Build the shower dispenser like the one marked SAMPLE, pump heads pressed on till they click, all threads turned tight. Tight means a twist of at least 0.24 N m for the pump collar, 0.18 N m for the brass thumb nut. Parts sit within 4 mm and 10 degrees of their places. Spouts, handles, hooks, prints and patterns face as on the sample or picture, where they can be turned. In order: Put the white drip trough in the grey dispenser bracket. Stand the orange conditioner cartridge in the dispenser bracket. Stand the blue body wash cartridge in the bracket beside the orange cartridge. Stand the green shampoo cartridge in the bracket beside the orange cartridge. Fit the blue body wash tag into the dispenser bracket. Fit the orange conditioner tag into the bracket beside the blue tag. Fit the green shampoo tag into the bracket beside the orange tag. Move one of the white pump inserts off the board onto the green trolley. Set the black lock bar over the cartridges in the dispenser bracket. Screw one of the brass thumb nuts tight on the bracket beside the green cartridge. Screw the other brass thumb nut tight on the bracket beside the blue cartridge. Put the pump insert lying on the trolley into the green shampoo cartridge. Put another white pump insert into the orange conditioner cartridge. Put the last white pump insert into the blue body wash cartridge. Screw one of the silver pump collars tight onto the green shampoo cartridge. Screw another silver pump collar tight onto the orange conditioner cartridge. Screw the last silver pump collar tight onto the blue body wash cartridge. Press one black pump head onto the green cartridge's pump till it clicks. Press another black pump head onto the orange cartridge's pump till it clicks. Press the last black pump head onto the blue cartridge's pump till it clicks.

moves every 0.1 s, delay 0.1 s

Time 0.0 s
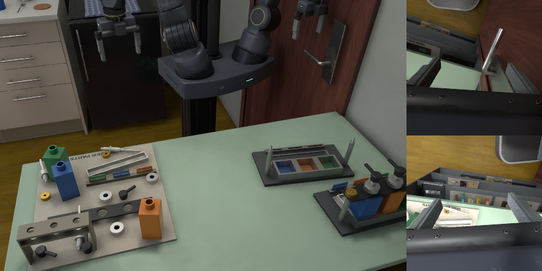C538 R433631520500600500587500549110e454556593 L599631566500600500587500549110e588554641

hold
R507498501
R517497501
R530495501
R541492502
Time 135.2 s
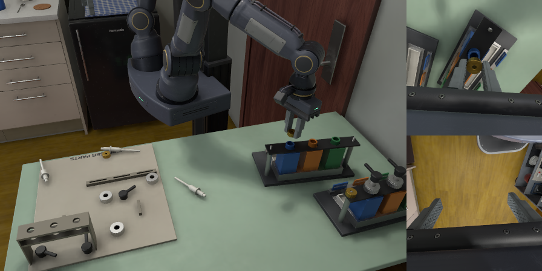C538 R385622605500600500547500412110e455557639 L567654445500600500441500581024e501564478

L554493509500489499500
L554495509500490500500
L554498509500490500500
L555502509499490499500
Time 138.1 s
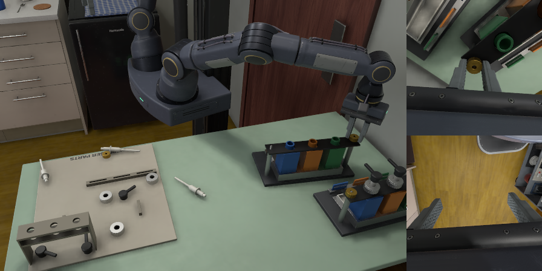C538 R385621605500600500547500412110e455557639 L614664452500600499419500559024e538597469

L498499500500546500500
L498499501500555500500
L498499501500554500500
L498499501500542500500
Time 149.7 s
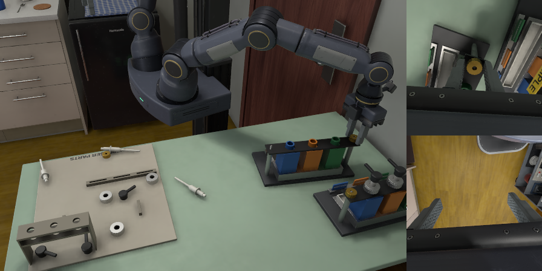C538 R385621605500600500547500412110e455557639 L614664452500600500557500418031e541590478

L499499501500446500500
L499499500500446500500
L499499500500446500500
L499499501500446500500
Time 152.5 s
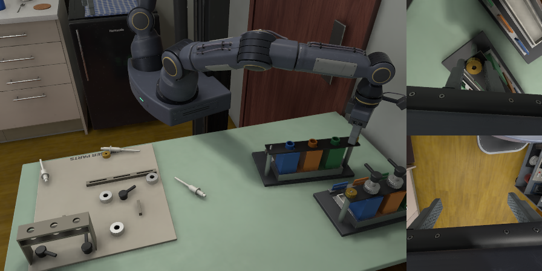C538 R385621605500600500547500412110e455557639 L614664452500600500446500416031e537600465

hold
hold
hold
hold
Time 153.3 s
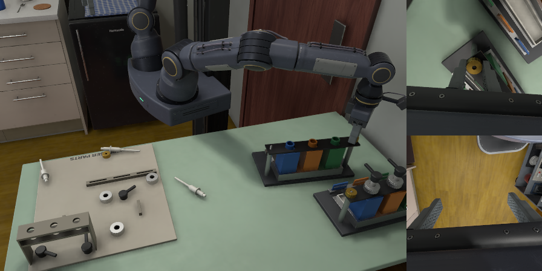C538 R385621605500600500547500412110e455557639 L614665452500600500444500417025e537600465

L499499500499552500500
L499499500500553500500
L499499500500554501500
L499499500500555501500
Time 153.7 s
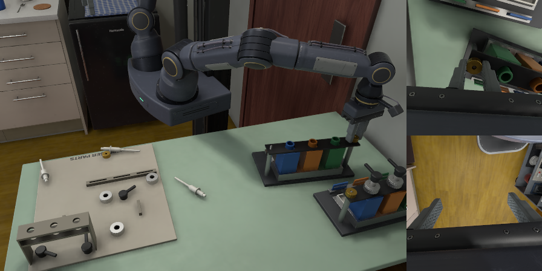C538 R385621605500600500547500412110e455557639 L614665452500600500402500480025e537599467

L499499500500554500500
L499499500500555501500
L498499501500554501500
L498499501500555501500
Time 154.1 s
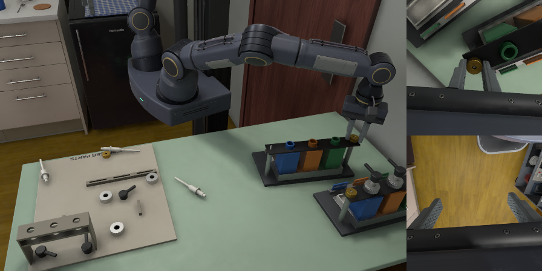C538 R385621605500600500547500412110e455557639 L614665452499600500416499555025e538597469

L498499501500554501500
L498499501500555501500
L498499501500554501500e501499502
L498499501500554501500
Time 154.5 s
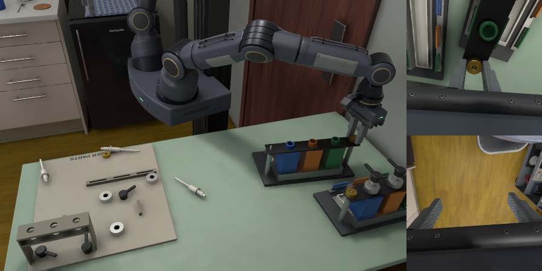C538 R385621605500600500547500412110e455557639 L614665452500600500471499596025e539595471

L498499501500555501500
L498499501500555501500
L498499502500555500500
L498499502500554500500
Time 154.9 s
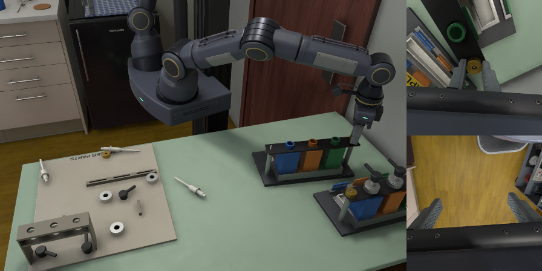C538 R385621605500600500547500412110e455557639 L614665452500600500555500584025e539594472

L498499502501554500500
L498499502501555500500
L499499502501554500500
L499499502501555500500
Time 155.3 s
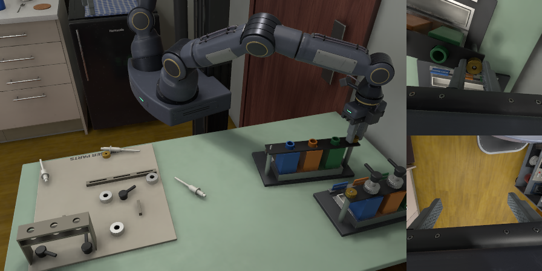C538 R385621605500600500547500412110e455557639 L614665452500600500598500520025e540592475

L499499502501554500500
L499499502500553500500
L499499502500555500500
L499499502500554500500
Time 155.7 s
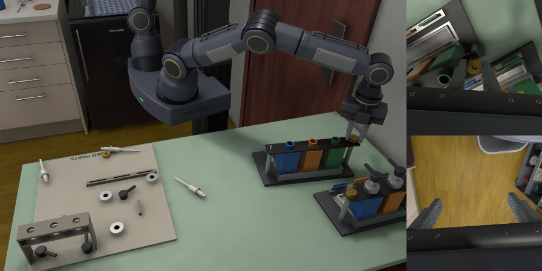C538 R385621605500600500547500412110e455557639 L614665452500600500584500445025e541591477

L499499502500555500500
L499499502500555500500
L500499502500554500500
L500499501500551500500
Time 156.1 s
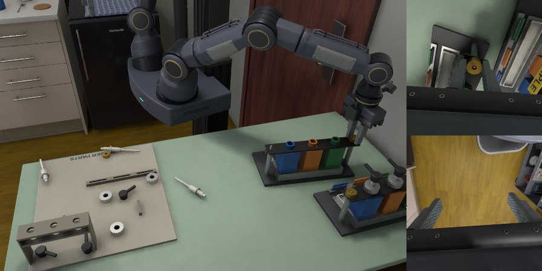C538 R385621605500600500547500412110e455557639 L613665452500600500520500402025e542589480

L500499501500533500500
L500499501500513500500
hold
hold
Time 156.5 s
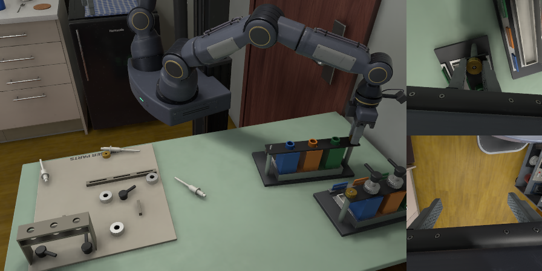C538 R385621605500600500547500412110e455557639 L613665452500600499480499402025e543589481

L500499501500499500510
L500499501500499500506
hold
hold
hold
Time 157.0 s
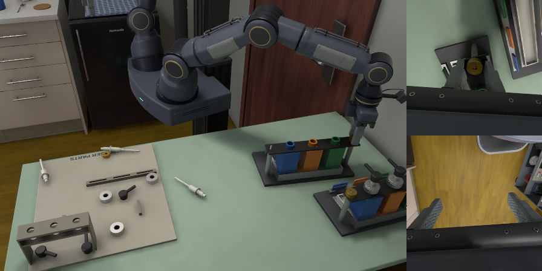C538 R385621605500600500547500412110e455557639 L614665452500600500481500402031e543589481

L498498500
L498497500500497500500
L499497500500478500500
L499498500500458500500
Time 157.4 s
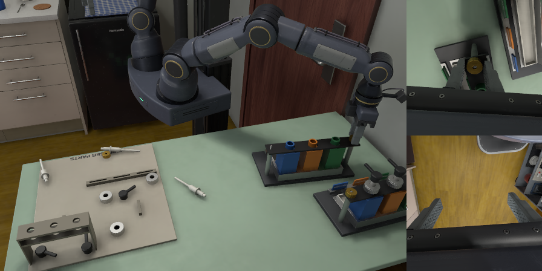C538 R385621605500600500547500412110e455557639 L614664452500600500494500400031e543589481

L499499500500449500500
L499499500500445500500
L499499501500445499500
L499499501500445499500
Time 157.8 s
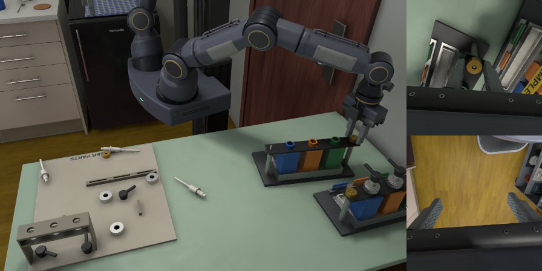C538 R385621605500600500547500412110e455557639 L614664452500600500557500418031e542590479

L499499501500445500500
L499499500500446501500
L500499501500447500500
L499499501500447500500
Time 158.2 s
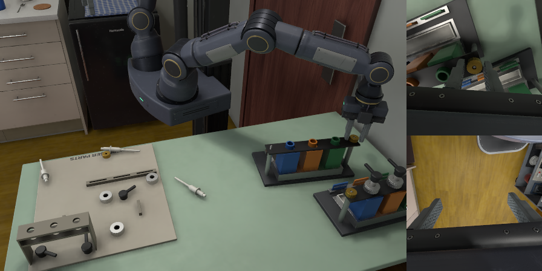C538 R385621605500600500547500412110e455557639 L614664452500600500600500491031e540591476

L499499500500445500500
L499499501500445500500e497507491
L499499501500446500500
L498499500500445500500
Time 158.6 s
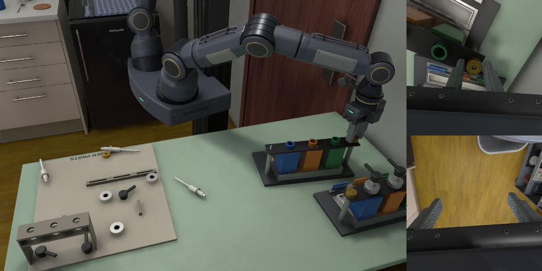C538 R385622605500600500547500412110e455557639 L614664452500600501582500557031e540593474

L499499500500446500500
L499499501500445500500
L499499501500446500500
L499499501500446500500
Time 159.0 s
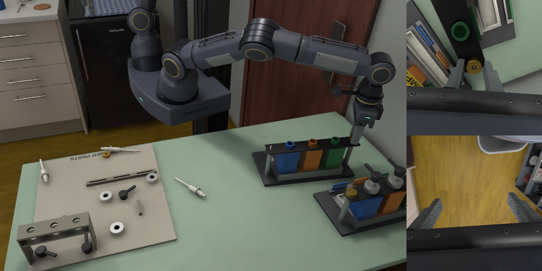C538 R385621605500600500547500412110e455557639 L614664452499600501508500600031e539595471

L499499500500446500500
L499499500500445500500
L499499501500446500500
L499499501500446500500
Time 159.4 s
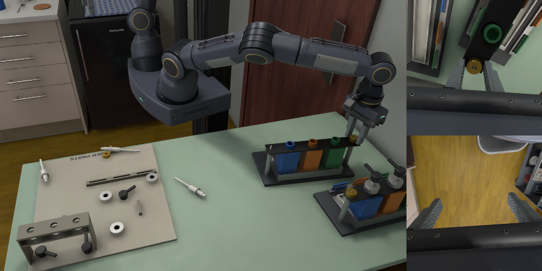C538 R385621605500600500547500412110e455557639 L614664452499600500435499576031e538597469

L499499501500446500500
L499499500500446500500
L499499500500446499500
L499499501500446499500
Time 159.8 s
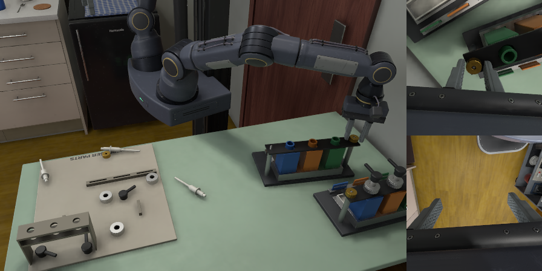C538 R385621605500600500547500412110e455557639 L614664452499600500402499517031e538598468

L499499501500446500500
L499499501500446500500
L500499501500446500500
L500499500500449500500
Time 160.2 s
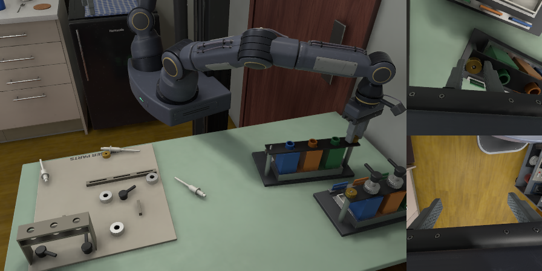C538 R385621605500600500547500412110e455557639 L614664452499600499424499435031e537600466

L499499500500467500500
hold
hold
L499499501500500500491
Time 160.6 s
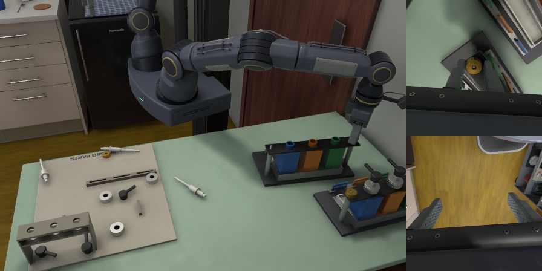C538 R385621605500600500547500412110e455557639 L614664452499600500447499415031e537600466

hold
hold
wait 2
L499499500500500500495
L499499500500504500500
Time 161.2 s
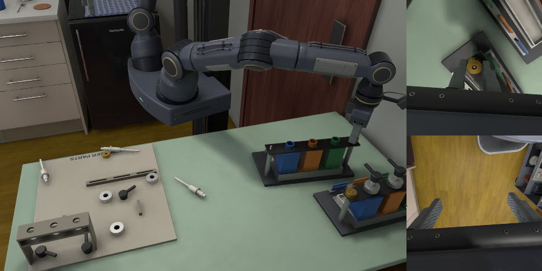C538 R385621605500600500547500412110e455557639 L614664452499600500447499415025e537600466

L499499500500522500500e499501499
L499499500500542500500
L499499500500553500500
L499499500500554500500
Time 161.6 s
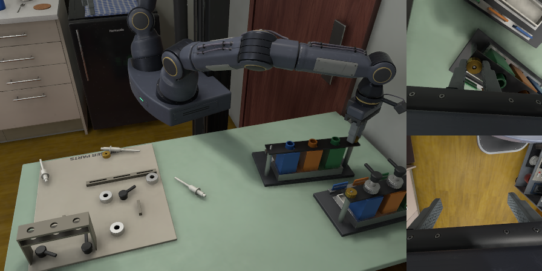C538 R385621605500600500547500412110e455557639 L614664452499600500412499452024e537600466

L499499500500554500500
L499499500499555500500
L499499500499554500500
L499499500500554500500
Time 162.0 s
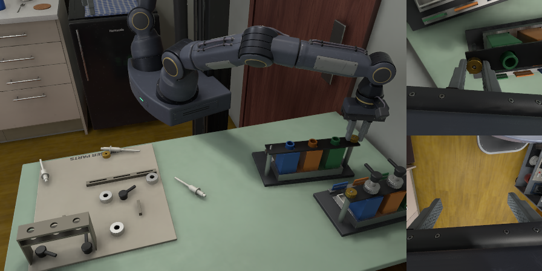C538 R385621605500600500547500412110e455557639 L614664452499600500404499528024e538598468

L498499500500554500500
L498499500500554501500
L498499500500554501500
L498499501500555501500
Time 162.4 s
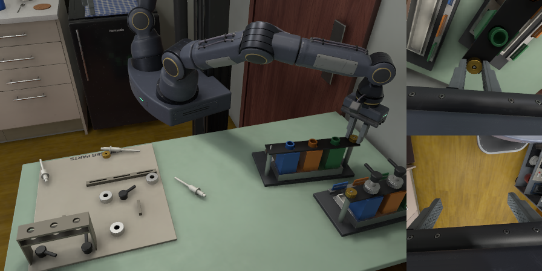C538 R385621605500600500547500412110e455557639 L614664452500600501452499588024e539596470

L498499501500554501500
L498499501500555501500e500499502
L498499501500555500500
L498499501500553500500
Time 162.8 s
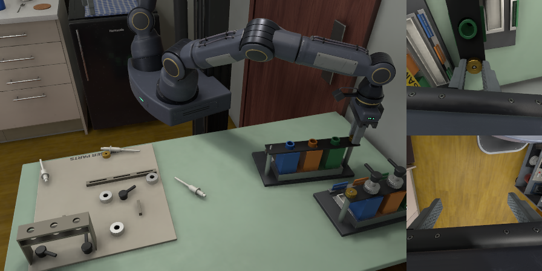C538 R385621605500600500547500412110e455557639 L614664452500600501519499598024e539595471

L498499501500553500500
L498499501500555500500
L499499501500555501500
L499499501500554500500
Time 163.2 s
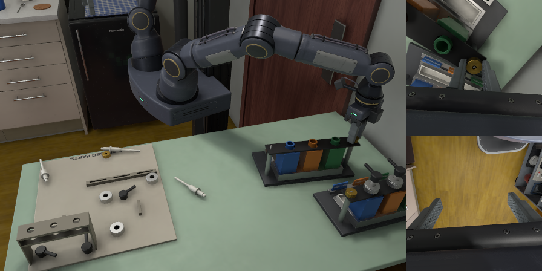C538 R385621605500600500547500412110e455557639 L614664452500600501588500548024e539593473

L499499501500555500500
L499499501500554500500
L499499501500554500500
L499499501500555500500
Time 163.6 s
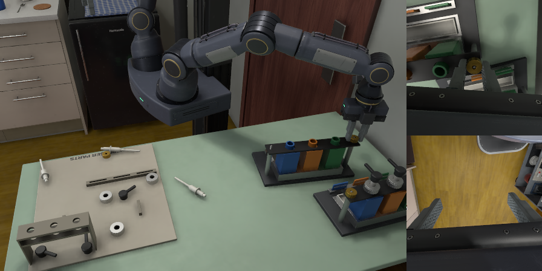C538 R385621605500600500547500412110e455557639 L614665452500600500598500482024e540592475

L499499501500555500500
L499499501500554500500
L499499501500553500500
L499499501500554500500
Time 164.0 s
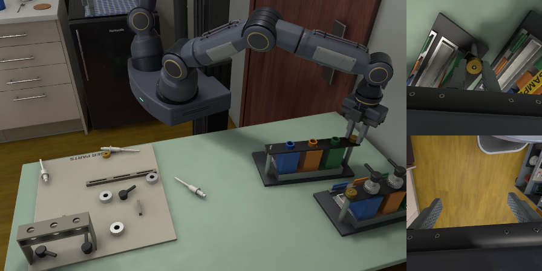C538 R385621605500600500547500412110e455557639 L614665452500600500548500412024e541590478

L499499501500555500500
L499499501500551500500
L499499501500532500500
L499499501500512500500
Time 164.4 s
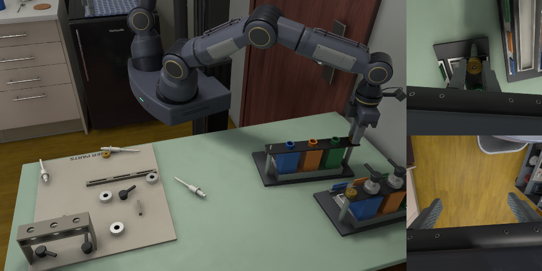C538 R385621605500600500547500412110e455557639 L614665452500600499483499401024e542589481

L499499500500502500500
hold
L499499500500500500510
L499499501500500500506
hold
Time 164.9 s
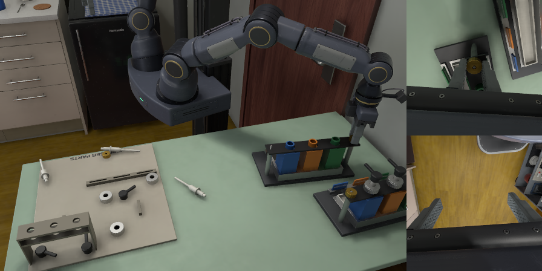C538 R385621605500600500547500412110e455557639 L614665452500600499481499402024e542589481

hold
L499499500500496500500
L499499500500478500500
L499499500500458500500
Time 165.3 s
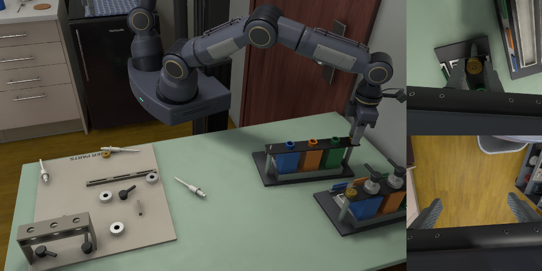C538 R385621605500600500547500412110e455557639 L614665452500600499487499401030e542589481

L499499500500449500500
L499499501500447500500
L499499501500446500500
L499499501500445500500
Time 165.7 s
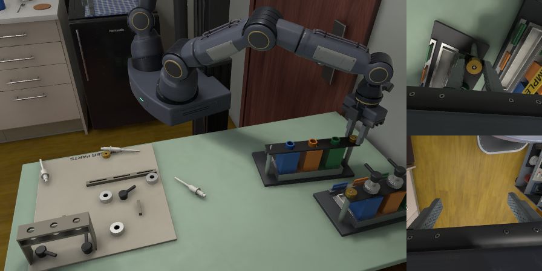C538 R385621605500600500547500412110e455557639 L614665452500600500565500424030e541590478

L499499501500446500500
L499499500499445500500
L499499500499446500500
L499499501500446500500
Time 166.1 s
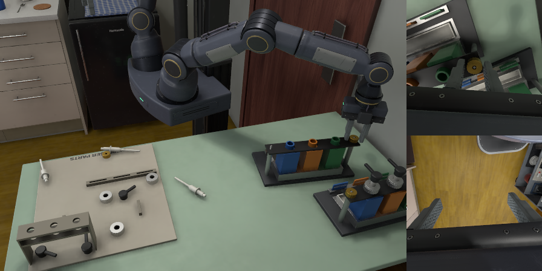C538 R385621605500600500547500412110e455557639 L614665452500600499598499482030e540591476

L499499501500446500500
L499499501500447500500
L499499501500446501500
L499499500499446500500
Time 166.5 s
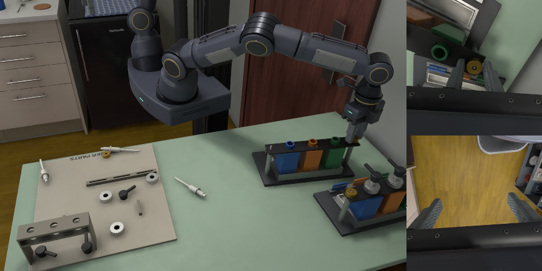C538 R385621605500600500547500412110e455557639 L613665452500600500583500556030e539592474

L499499500499445500500
L499499500500445500500e497506492
L500499501500445500500
L499499501500446500500
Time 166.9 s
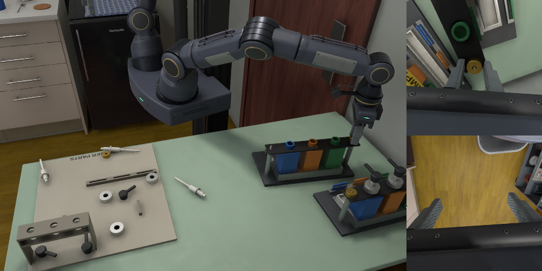C538 R385621605500600500547500412110e455557639 L614665452500600500507500600030e538595471

L499499501500447500500
L499499501499446500500
L499499501499446500500
L499499501500445500500
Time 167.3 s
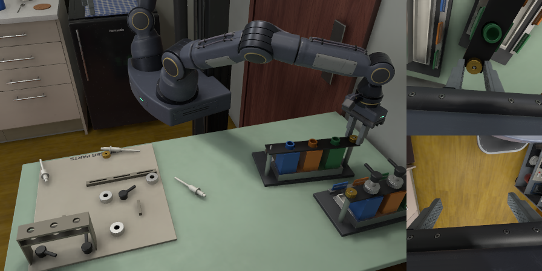C538 R385621605500600500547500412110e455557639 L614665452500600500435500576030e538596469

L499499500500446500500
L499499500500446500500
L499499500499445500500
L499499501499447500500
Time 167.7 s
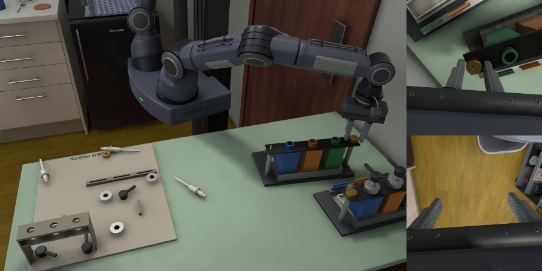C538 R385621605500600500547500412110e455557639 L614665452500600500400500507030e537598467

L499499501500446500500
L499499501500446500500
L499499501500447500500e498507494
L499499501500450500500
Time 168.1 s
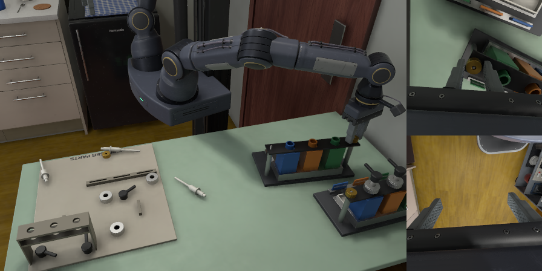C538 R385621605500600500547500412110e455557639 L614665452500600500424500435030e537600466

L499499500500467500500
hold
L499499501500498500500
L499499501500500500491
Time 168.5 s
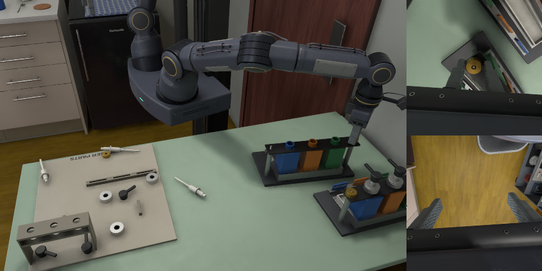C538 R385621605500600500547500412110e455557639 L614665452500600500446500416030e537601465

hold
hold
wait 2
L499499500500500500495
L499499500500504500500
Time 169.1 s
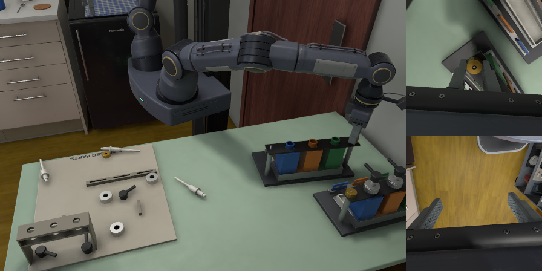C538 R385621605500600500547500412110e455557639 L614665452500600500446500416024e537601465

L499499500499522500500
L499499500500542500500
L499499500500552500500
L499499500500554500500
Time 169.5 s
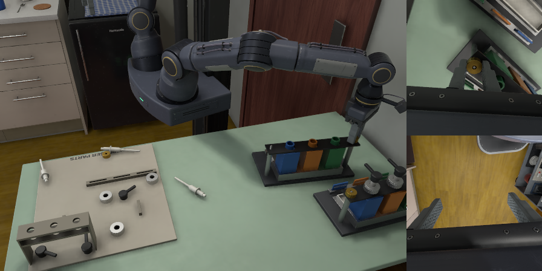C538 R385621605500600500547500412110e455557639 L614665452500600500417500444024e537600466

L499499500500555500500
L499499500500554500500
L499499500500555500500
L499499500500554500500
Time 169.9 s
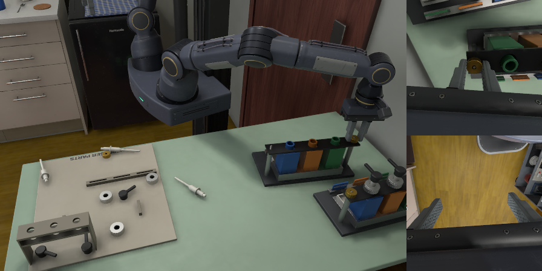C538 R385621605500600500547500412110e455557639 L614665452500600500402500519024e537598468

L499499500500554500500
L499499500500555500500
L499499500500555500500
L498499500500554500500e500497502
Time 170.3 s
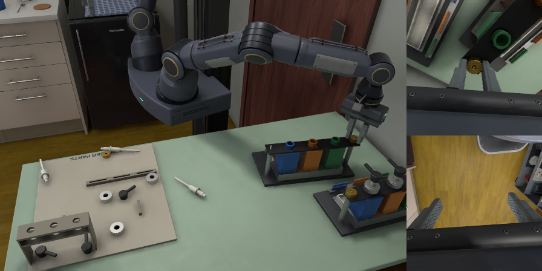C538 R385621605500600500547500412110e455557639 L614665452500600500444500583024e538596470

L498499500500554500500
L498499500500554500500
L498499501500553500500
L498499501500554500500
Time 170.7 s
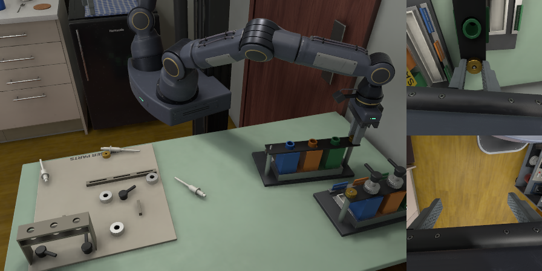C538 R385621605500600500547500412110e455556639 L614665452500600500510500600024e538595471

L498499501500555500500
L498499501500555500500
L498499501500554499500
L499499501500500500500
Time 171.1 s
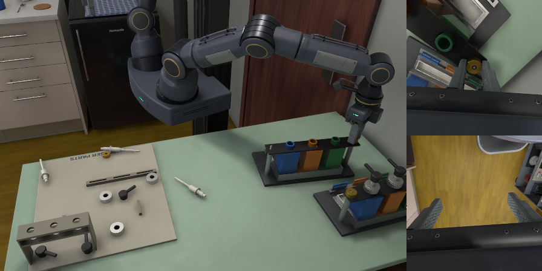C538 R385621605500600500547500412110e455556639 L614665452500600500577500564024e539593473

hold
hold
hold
hold
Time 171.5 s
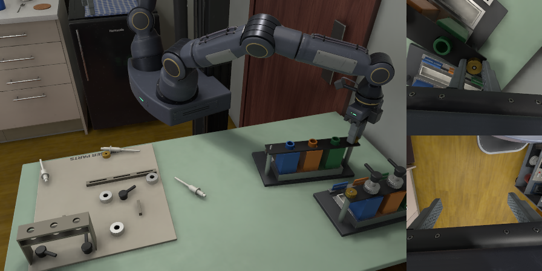C538 R385621605500600500547500412110e455556639 L614665452500600500577500563024e539593473

L499499500500499500490
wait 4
L499499500500504500500
L499499500500513500500
L499499500500515500500
L499499501500510500500
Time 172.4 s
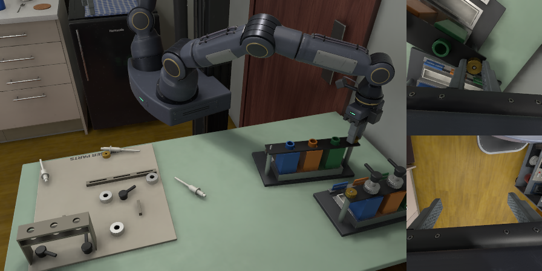C538 R385621605500600500547500412110e455556639 L614665452500600500584500555024e540593473

hold
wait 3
L498499501
L497499501
hold
